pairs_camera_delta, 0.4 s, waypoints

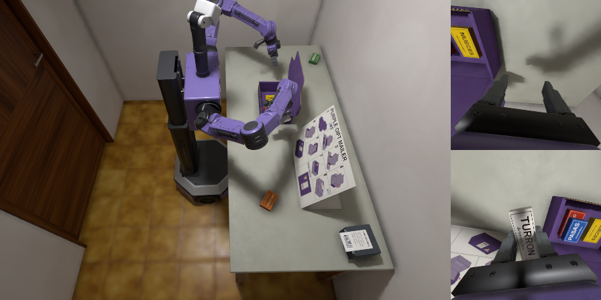R 280 -164 1344, 1 54 84, -34 -79 51, 39. L 304 -551 1568, 35 54 77, 12 -84 53, 71. Base. Camera 1193, -1 -53 -85

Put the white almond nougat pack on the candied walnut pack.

R: position x=+7 y=-147 z=+107 rotation rx=+0.5 ry=+8.3 rz=+12.5 grip=-10 | L: position x=+0 y=+0 z=+0 rotation rx=+0.0 ry=-0.1 rz=+0.0 | base forward=+0 left=+0 turn_left=+0.0
